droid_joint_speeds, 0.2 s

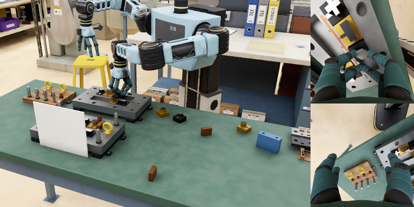R joints 64 112 -56 129 -77 91 111, 303 -421 217, 0 0 -100, 0 100 0, 112, tips 19 -66 131, 19 66 131, -19 66 131, -19 -66 131. L joints 83 -12 -100 92 -98 83 -75, 288 -145 76, 3 2 -100, -100 1 -3, 17, tips 19 16 130, 19 -18 131, -19 -5 126, -19 5 126. Torso joints 740. Base. Camera 1051 1060 717, -56 -70 -44, -78 62 1

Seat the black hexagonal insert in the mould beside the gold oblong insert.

[0.00, 0.00, 0.00, 0.00, 0.00, 0.00, 0.00, 0.00, 0.000, 0.000, 0.000, 0.000, 0.000, 0.000, 0.000, 0.000, 0.000, 0.000, 0.000, 0.000, -0.02, -0.02, -0.03, -0.05, -0.02, -0.02, -0.02, 0.97, 0.000, 0.000, 0.000, 0.000, 0.000, 0.000, 0.000, 0.000, 0.000, 0.000, 0.000, 0.000, 0.000, 0.000, 0.000, 0.00]
